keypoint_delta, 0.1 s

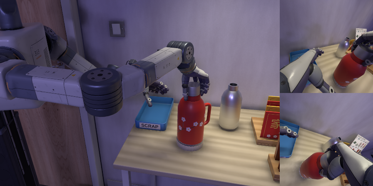R 182 416 849, 0 100 -1, 70 0 72, 55, tips 15 12 124, 21 82 125, 4 83 125, -13 75 121, -28 78 110. L 64 463 918, 64 67 -38, -51 1 -86, 96, tips 15 30 113, 21 -123 113, 4 -123 114, -12 -124 111, -29 -119 90. Base. Camera 1430, -2 43 90, 100 5 0

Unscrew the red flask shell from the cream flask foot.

R500504499530500499467500504t503546485i499472494m501485497r501495499l500500500 L501500500t500500499i500500500m500500500r500500500l500499499
